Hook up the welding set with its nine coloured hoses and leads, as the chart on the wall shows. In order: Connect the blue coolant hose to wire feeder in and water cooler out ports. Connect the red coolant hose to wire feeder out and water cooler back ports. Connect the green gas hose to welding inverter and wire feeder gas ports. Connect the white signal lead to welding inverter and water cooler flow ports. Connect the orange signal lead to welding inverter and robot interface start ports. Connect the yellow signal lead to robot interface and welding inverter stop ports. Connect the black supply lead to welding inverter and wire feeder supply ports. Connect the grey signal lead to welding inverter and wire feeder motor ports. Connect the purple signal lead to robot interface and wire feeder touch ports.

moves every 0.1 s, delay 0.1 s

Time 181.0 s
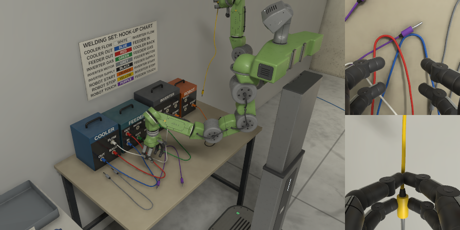C532 R573608738473534590404499472000t518496646i518506647m482512646r482487645e604662671 L479766566500600500434500425043t518530647i518470646m482470646r482530647e554721562

hold
hold
hold
hold
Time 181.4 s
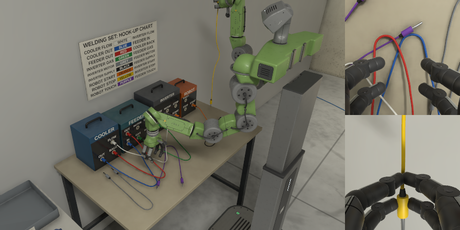C532 R573608738473534590404499472000t518496646i518506647m482512646r482487645e604662671 L479766566500600500434500425043t518530647i518470646m482470646r482530647e554721562

hold
hold
hold
hold
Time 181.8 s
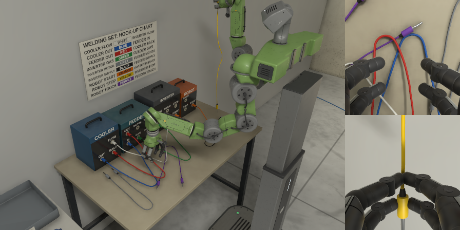C532 R573608738473534590404499472000t518496646i518506647m482512646r482487645e604662671 L479766566500600500434500425043t518530647i518470646m482470646r482530647e554721562

hold
hold
hold
hold
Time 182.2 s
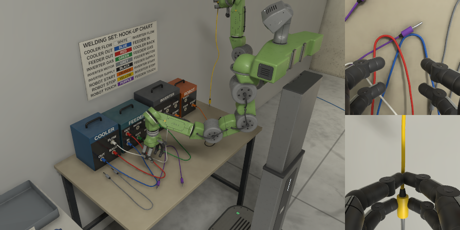C532 R573608738473534590404499472000t518496646i518506647m482512646r482487645e604662671 L479766566500600500434500425043t518530647i518470646m482470646r482530647e554721562

hold
hold
hold
hold
